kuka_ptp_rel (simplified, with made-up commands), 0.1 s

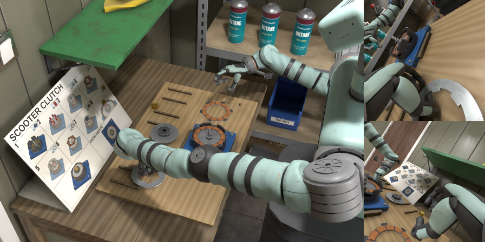R joints -3 36 19 101 120 -67 -31, 431 -353 114, 36 54 -76, 72 36 59, 18, tips 13 18 90, 14 61 92, 5 36 63. L joints 74 2 -53 13 127 -94 -84, 528 -6 12, 5 -4 -100, 56 83 -1, 13, tips 15 -21 90, 14 -57 91, 5 -37 63. Torso joints 277. Base. Camera 155 795 1043, 26 -69 -68, -94 -35 0

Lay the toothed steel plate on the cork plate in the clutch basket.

L: GRIP(13.8)
